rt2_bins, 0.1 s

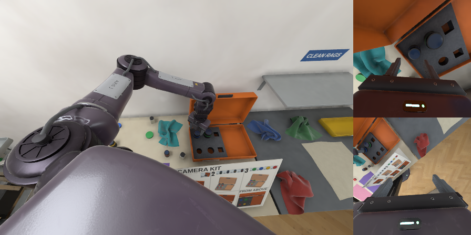R 380 -345 537, 0 0 -100, 0 -100 0, 110. L 476 120 110, 0 0 -100, -11 -99 0, 61. Base. Head 32 54. Camera 118 36 729, 49 31 -81, 52 -85 0

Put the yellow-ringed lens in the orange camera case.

0 128 128 128 128 128 128 0 119 136 134 128 128 124 111 128 128 128 128 128
